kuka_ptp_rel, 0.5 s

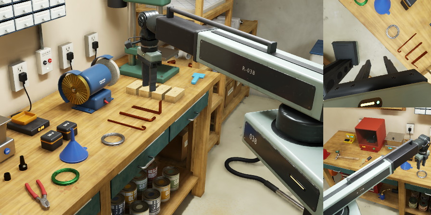R joints 74 204 0 -90 -86, 244 -697 295, -1 0 -100, 21 -98 0, 45. Torso joints 951. Camera 675 769 938, -28 -86 -43, -95 30 2

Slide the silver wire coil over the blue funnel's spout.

PTP_REL {A1 -4.40, A2 88.3, A3 -0.18, A4 -0.04, A5 -2.89}
